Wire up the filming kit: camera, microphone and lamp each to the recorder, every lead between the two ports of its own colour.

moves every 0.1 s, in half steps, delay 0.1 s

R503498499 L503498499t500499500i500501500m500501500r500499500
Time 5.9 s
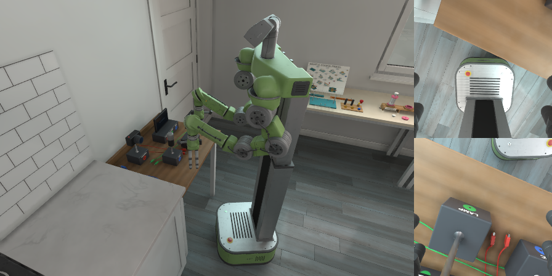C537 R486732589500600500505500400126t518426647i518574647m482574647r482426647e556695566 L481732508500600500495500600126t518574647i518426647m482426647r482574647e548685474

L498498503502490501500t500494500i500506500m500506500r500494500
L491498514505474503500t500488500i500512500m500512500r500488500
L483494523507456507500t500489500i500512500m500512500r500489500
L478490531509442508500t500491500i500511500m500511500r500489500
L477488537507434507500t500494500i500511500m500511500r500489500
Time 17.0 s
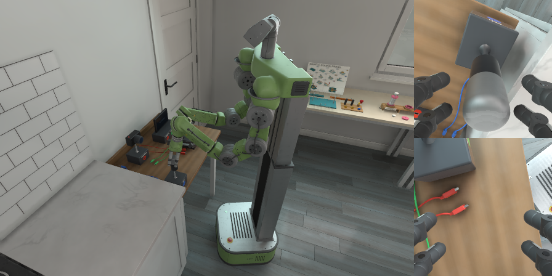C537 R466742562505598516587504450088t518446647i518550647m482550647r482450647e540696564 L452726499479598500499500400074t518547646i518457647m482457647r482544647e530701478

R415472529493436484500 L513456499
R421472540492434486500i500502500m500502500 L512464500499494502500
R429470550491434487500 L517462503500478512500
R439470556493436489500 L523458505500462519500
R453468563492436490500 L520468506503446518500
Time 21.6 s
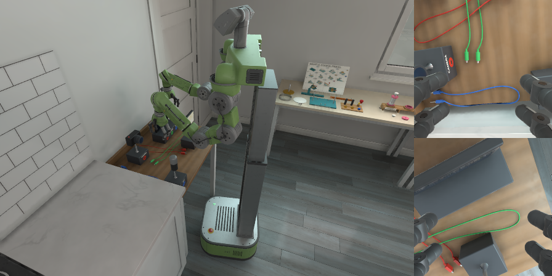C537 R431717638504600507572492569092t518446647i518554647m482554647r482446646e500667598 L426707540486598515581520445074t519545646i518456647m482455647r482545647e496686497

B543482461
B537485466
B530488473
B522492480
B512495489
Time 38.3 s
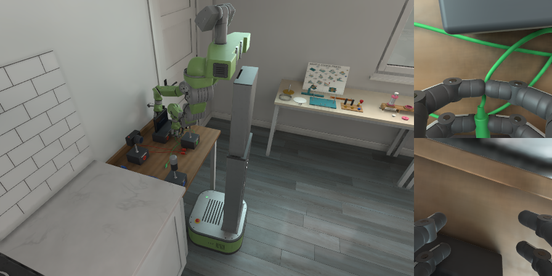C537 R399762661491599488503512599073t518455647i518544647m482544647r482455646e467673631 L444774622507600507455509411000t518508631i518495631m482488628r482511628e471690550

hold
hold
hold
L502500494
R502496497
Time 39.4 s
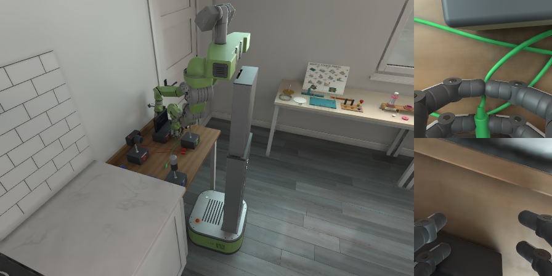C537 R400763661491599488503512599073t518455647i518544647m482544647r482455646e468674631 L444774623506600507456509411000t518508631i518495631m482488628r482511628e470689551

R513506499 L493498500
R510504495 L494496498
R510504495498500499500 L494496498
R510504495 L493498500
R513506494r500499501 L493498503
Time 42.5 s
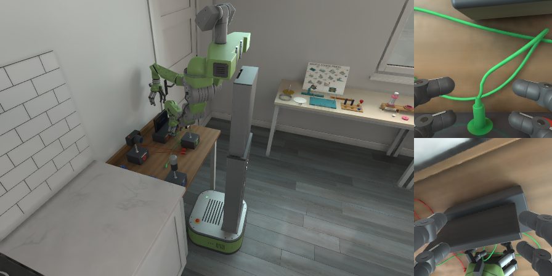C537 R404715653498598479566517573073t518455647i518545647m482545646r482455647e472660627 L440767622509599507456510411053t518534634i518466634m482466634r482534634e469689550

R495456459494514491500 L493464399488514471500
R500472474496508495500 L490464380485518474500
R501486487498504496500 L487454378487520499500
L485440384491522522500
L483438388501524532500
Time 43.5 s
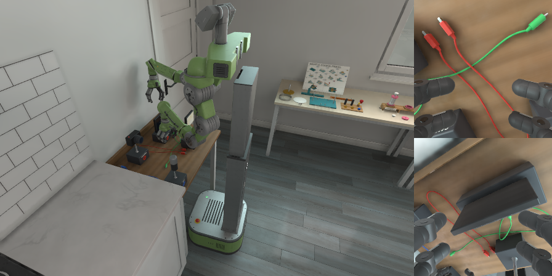C537 R403707645502597475574515566073t518455647i518545646m482545646r482455647e469654625 L432742568497600504430501428053t518535634i518466634m482466634r482534634e484698512

L497494486
hold
Le496488502
hold
hold
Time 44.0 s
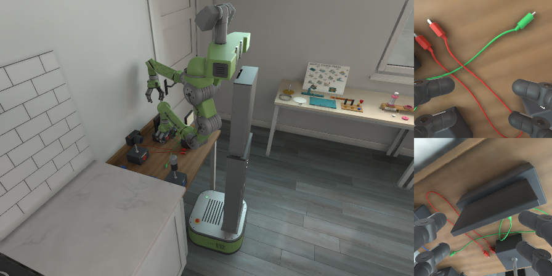C537 R403707646502597475574515566073t518455647i518545646m482545646r482455647e469654625 L431741566495600505429500429053t518535634i518466634m482466634r482534634e487698509

hold
Lt500505504i500495504m500495504r500505504
R501498498 Lt500517511i500483511m500483511r500517511
Lt500527513i500472513m500472513r500527513
Lt501528508i500469508m500469508r500531508
Lt501522501i500478502m500478502r500523502
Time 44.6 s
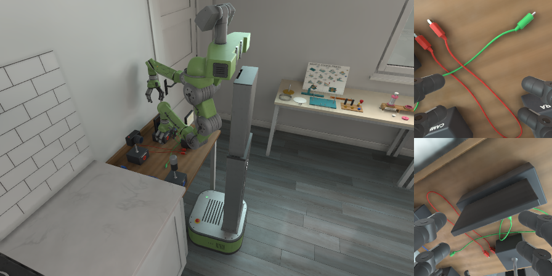C537 R403707646502597475574515566073t518455647i518545646m482545646r482455647e469654625 L431741566495600505429500429076t518546643i518454642m482454642r482546642e487697509

hold
hold
Li500499500m500499500
hold
L503500499500504500500t500493500i500504500m500504500r500496500
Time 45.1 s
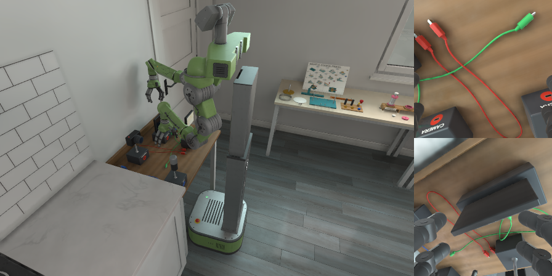C537 R403707646502597475574515566073t518455647i518545646m482545646r482455647e469654625 L431741566495600505429500429126t519574646i518426647m482426646r482575646e487697509

L506498502500518500500t500487500i500509500m500510500r500490500
L512494503502532501500t500488500i500512500m500512500r500488500
L519492507503546502500t500491500i500511500m500511500r500489500
L521492508503556502500t500494500i500511500m500511500r500489500
L524492508502560501500i500511500m500512500r500489500
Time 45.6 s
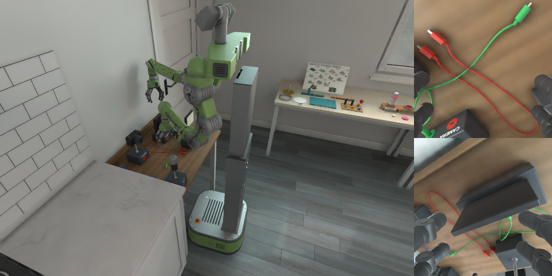C537 R403707646502597475574515566073t518455647i518545646m482545647r482455647e469654625 L433740567495600507415500447105t519560646i518439647m482439647r482562647e488697508

L522490509502560501500t500496500i500511500m500511500r500489500
L522492509503560499500t500495500i500511500m500511500r500489500
L521492508503560499500t500493500i500511500m500512500r500489500
L521490508504560500500t500492500i500511500m500512500r500488500
L522492507503558499500t500491500i500512500m500512500r500488500
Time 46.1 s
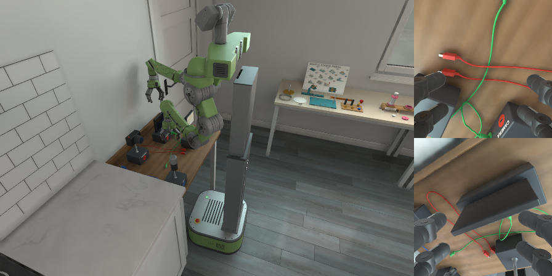C537 R403707646502597475574515566073t518455647i518545646m482545646r482455647e469654625 L439738570500599510400500501080t519551647i518455647m482456647r482545647e489695507

L517492506503546499500t500491500i500512500m500512500r500488500
L514494504503532499500t500491500i500512500m500512500r500488500
L509498501500516500500t500490500i500512500m500512500r500488500
Lt500488500i500513500m500513500r500487500
Lt500488500i500513500m500513500r500487500
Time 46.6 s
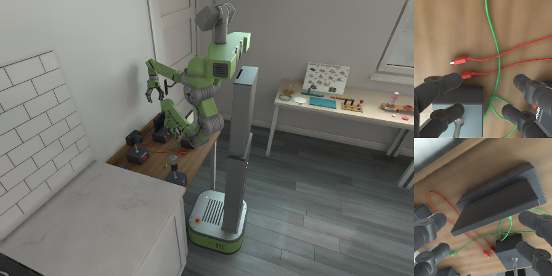C537 R403707646502597475574515566073t518455647i518545646m482545647r482455647e469654625 L443737572504599511407500538049t519537647i518472647m482474647r482527647e489693507

Lt500488500i500511500m500506500r500489500
Lt500488500m500506500r500494500
Lt500488500r500496500
L500498500t500496499i500509497m500510497r500491497
Lt500486493i500524488m500524488r500476488
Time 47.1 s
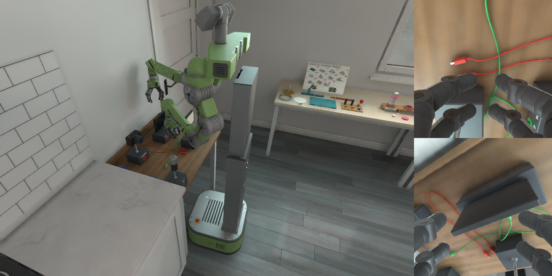C537 R403707646502597475574515566073t518455647i518545646m482545646r482455647e469654625 L443737572504599511407500538015t519518647i518487647m482486647r482514647e489693507

Lt500498500i500501500m500501500r500499500
Lt500492498i500506497m500508497r500492497
Li500504498m500509496r500491496
Lt500502502i500492503m500494502r500506502
B499500506
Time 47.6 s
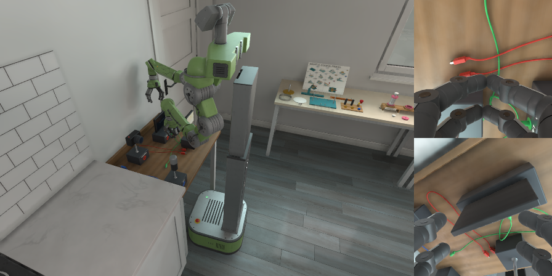C537 R403707646502597475574515566073t518455647i518545646m482545646r482455647e469654625 L443736572504599511407500537000t519509644i518497643m482494644r482506645e488693507

B495501521
Li500496501 B490501539
B487501551
L506498494 B487501554
B488501548
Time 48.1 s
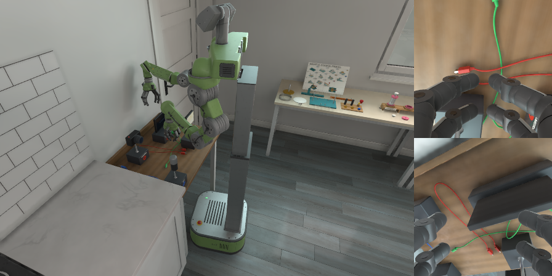C537 R396707632505597475567515573073t518455647i518545646m482545647r482455647e465654618 L444737562503599511404500528009t519513647i518488647m482488647r482512647e496693502

B492501534
B497501515
hold
hold
L500500500
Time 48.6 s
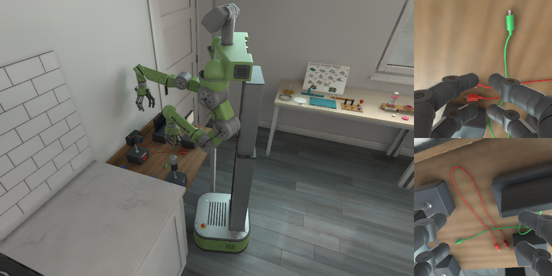C537 R392706616507597477559515579073t518455647i518545646m482545647r482455647e461654610 L446736552502599512402500518009t519513647i518488647m482487647r482512647e503693498

hold
hold
hold
hold
hold
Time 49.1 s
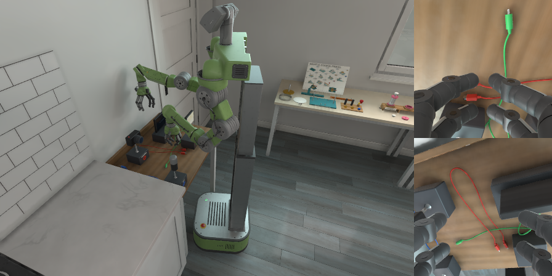C537 R392707616507597476559515579073t518455647i518545646m482545646r482455647e461654610 L446736552502599512402500518009t519513647i518488647m482487647r482512647e504693498

hold
R500504500 L500504500
R504516498e500518500 L503516499e500518500
R506532499e500534500 L504532498e500534500
R504544498e497544501 L504546498e500544500
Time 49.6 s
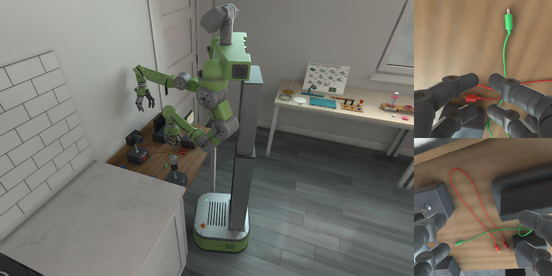C537 R391709616507597476559515579073t518455647i518545646m482545646r482455647e461655610 L446738552502599512402500518009t519513647i518488647m482487647r482512647e504695498

R501546498e497546501 L501550498e500546500
R501548498e497548501 L501548498e500546500
R501540498e497542501 L501540498e499544502
R503524499e497530501 L503524499e496534502
hold
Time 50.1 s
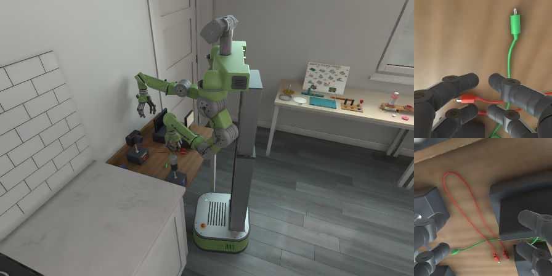C537 R391722616507597476559515579073t518455647i518545646m482545646r482455647e461668610 L446751552502599512402500518009t519513647i518488647m482487647r482512647e504707498

hold
hold
hold
hold
R501498498 L508504514
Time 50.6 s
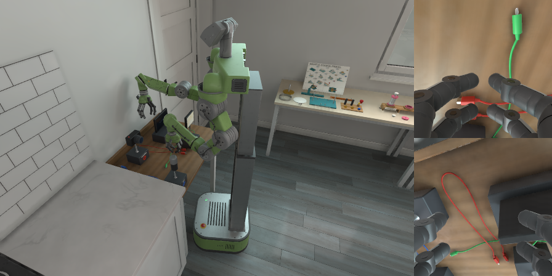C537 R392722616507597476559515579073t518455647i518545646m482545646r482455647e461669610 L446752552502599512402500518009t519513647i518488647m482487647r482512647e504709498

L516508531500502500500
L522510547
L528512558
L530512561502502501500
L528512560502504501500
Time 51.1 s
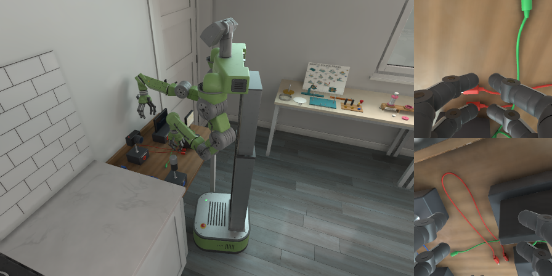C537 R391722616507597476559515579073t518455647i518545646m482545646r482455647e461669610 L450754562502599511402500519009t519513647i518488647m482487647r482512647e501710501

L528512560
L528512558501502498500
L522508547
L518506532
L509502515
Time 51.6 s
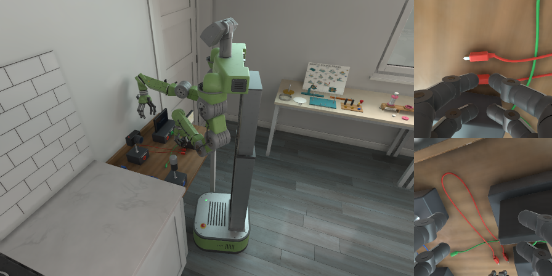C537 R391722616507597476559515579073t518455647i518545646m482545646r482455647e461669610 L457758578503599511402500521009t519513647i518488647m482487647r482512647e498711509

L503500502
hold
hold
L501520498502502501500
L499542497502504501500
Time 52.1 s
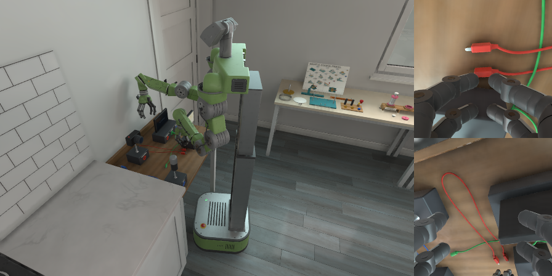C537 R392722616507597476559515579073t518455647i518545646m482545647r482455647e461669610 L458758580503599512402500521009t519513647i518488647m482487647r482512647e498711510

L499548497
L500546500
L502542501
L502534501
L503524499
